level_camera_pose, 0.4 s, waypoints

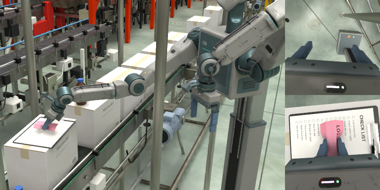R -456 884 1678, -51 85 12, 23 0 97, 25. L 232 597 1203, 0 100 0, -43 0 91, 110. Camera 1178, 1 39 92, 100 -3 0
R386721669449585512523500597025 L558649551500600500457500591110

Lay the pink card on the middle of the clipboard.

R386725671449585512523500597065
